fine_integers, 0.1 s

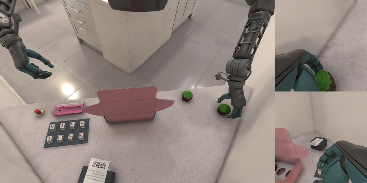R 501 -351 253, -9 61 -78, 99 15 0, 30, tips 15 24 124, 24 69 125, 7 69 125, -10 40 66. L 540 471 37, 0 -3 -100, -95 -32 1, 72, tips 15 -3 125, 24 -90 125, 6 -90 125, -10 -40 66. Base. Camera 870 33 666, -55 -2 -83, -4 100 0
50054,-35065,25262,-16833,-19487,-5855,2992,1527,2446,12431,2363,6948,12546,663,6929,12517,-993,4004,6572,54012,47096,3694,25347,-18137,304,7198,1541,-322,12453,2358,-8998,12519,648,-9043,12545,-986,-4029,6590,0,0,0

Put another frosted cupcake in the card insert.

50057,-35069,25226,-16834,-19486,-5855,3027,1532,2455,12432,2361,6953,12544,660,7010,12511,-992,4012,6542,54003,47120,3664,25345,-18144,305,7018,1542,-556,12452,2356,-8658,12518,646,-8753,12546,-985,-4028,6600,-1,2,2
